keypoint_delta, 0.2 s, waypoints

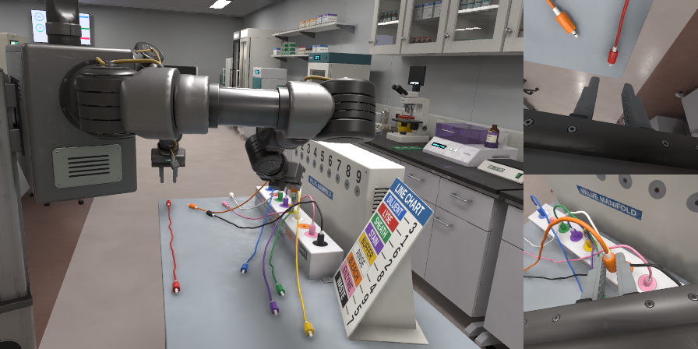R 101 315 1095, 42 56 71, 87 -5 -48, 15. L -312 408 1430, -10 90 43, -97 0 -22, 32. Base. Camera 519, 1 25 97, 100 -5 0

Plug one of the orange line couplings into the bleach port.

R516545503525477501497480514 L500500500 B500500500
